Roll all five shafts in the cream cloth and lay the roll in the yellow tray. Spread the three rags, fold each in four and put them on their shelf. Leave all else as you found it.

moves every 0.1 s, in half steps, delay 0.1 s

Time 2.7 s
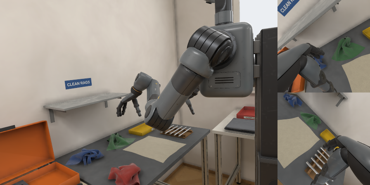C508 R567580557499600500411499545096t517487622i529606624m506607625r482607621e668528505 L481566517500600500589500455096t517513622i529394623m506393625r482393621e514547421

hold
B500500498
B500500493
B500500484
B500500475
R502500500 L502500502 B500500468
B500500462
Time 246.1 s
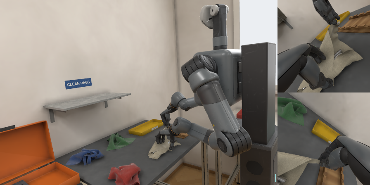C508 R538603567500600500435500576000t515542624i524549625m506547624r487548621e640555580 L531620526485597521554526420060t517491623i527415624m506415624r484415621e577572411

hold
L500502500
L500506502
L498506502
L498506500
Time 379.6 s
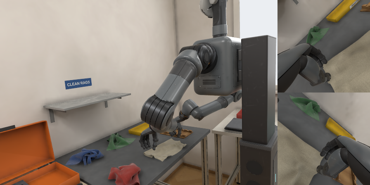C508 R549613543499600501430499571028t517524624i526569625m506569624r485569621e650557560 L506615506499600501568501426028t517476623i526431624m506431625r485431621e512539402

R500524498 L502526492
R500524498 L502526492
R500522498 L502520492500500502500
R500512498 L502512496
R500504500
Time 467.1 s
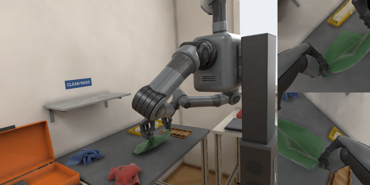C508 R541602544506600495420508560000t515538624i524549624m506550625r487548621e645559551 L510602506505600494568492427000t517458624i524446625m506449626r487453621e507531404

R539542470e532496489 L537540470498500498500
R535538473498500498500 L535538473498500498500
R531532477m500488494 L529534477498498498500
R523524481498500498500 L523526481
R517518487 L517518487
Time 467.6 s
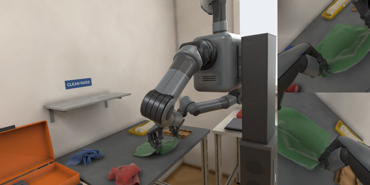C508 R548611538508599494421510560000t515538624i524549624m506550626r487548621e652558547 L517611500507600493568490427000t517458624i524446625m506449626r487453621e513534400

R508510492 L510510492
R504504498
hold
R500500500
hold
R494502504 L494502504
R488506511 L486506509
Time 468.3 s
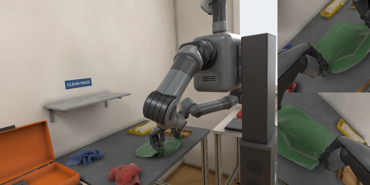C508 R549612537508599494421510560000t515538624i524549624m506550626r487548621e653558547 L519612499507600493568490427000t517458624i524446625m506449626r487453621e514535400

R483508517 L479510513498502500500
R481508519 L477512515
R479510517 L479512515e487502515
R481514515500500502500 L481514513
R485516515 L484518511
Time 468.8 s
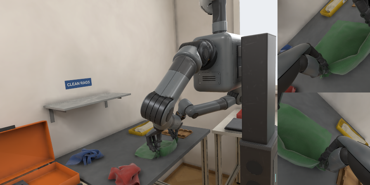C508 R544615541508599494420510560000t515538624i524549624m506550626r487548621e649559548 L513615503507599492567490427000t517458624i524446625m506449626r487453621e511536404

R485518513 L486520511
R488518511 L488518509
R490516508 L490516508
R494510504 L494512506
L498504502
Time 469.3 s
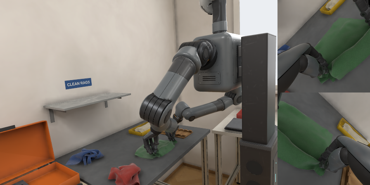C508 R541619544508599494420510560000t515538624i524549624m506550626r487548621e646559549 L510620505507599492567489427000t517458624i524446625m506449626r487453621e511538407

hold
hold
hold
R510502492502500500500 L510500492502500500500
R521502483502500502500e520496497 L521500485
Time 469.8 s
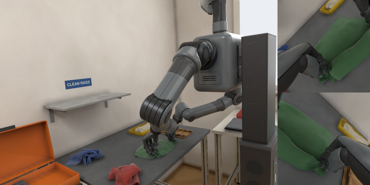C508 R542620544508600494420510560000t515538624i524549624m506550626r487548621e646559548 L510620505507599493567490427000t517458624i524446625m506449626r487453621e511538406

R529500477502500502500e526496495 L529502477504500502500
R531500475504500502500e528496491 L531502473
R533502475504500502500 L531500473504500502500
R531502475502500502500 L529500477504500504500
R525500479502500502500 L525502481
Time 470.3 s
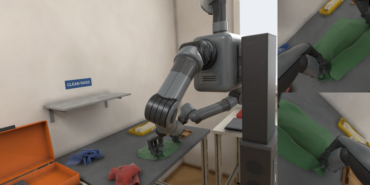C508 R549620538506600497420507560000t515538624i524549624m506550626r487548621e654558546 L517620499505600496567494426000t517458624i524446625m506449626r487453621e517537400

R521500485502500502500 L521502485502498502500
R512502491 L512500491
L504500498500500500500
hold
hold
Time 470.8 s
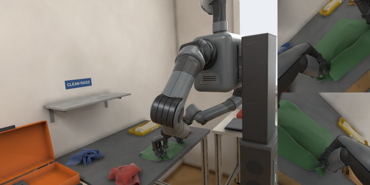C508 R553620535504600497420505560000t515538624i524549624m506550626r487548621e657557544 L521620496503600497568495427000t517458624i524446625m506449626r487453621e519537398

R498496502m500489494 L498498500t505468484i498519491
R498494502t504522490i499490495m500496496r500505501 L498494500t503479490i499511494m500505496r499494501
R498492502t503502498i501508501m500509499r499510500 L498492500t501501498i501493500m500491499r499487501
R498492502t502487500i502518501m500517500r498518500 L498492502t500517500i501486501m500485500r498482501
R498492502t502483501i502519500m500515500r499514500 L498492502t500521500i501485499m500487499r498482500
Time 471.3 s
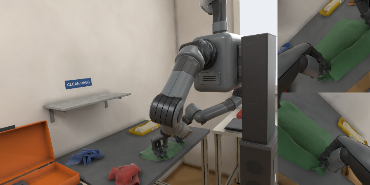C508 R552619536504600497420505560000t516539623i524554625m506555625r487555621e657557545 L521619496503600497568495427000t517458623i524442625m506444625r487444622e518537398

R498492502i501515500m500512500r499508500 L498492502i501490499m500488500r499490499e490494502
R500492500t500494500i501506499r499506500 L500492500t500507500m500494500
R500490500t500501500i500498500m500500499r500502500 L500490500t500500501i500501500m500498500r500501500
R498480500500500502500t500502500i500498500m500499500r500502500 L498480500t500498500m500501500r500501500
R496468502 L494470500502500502500t500498500
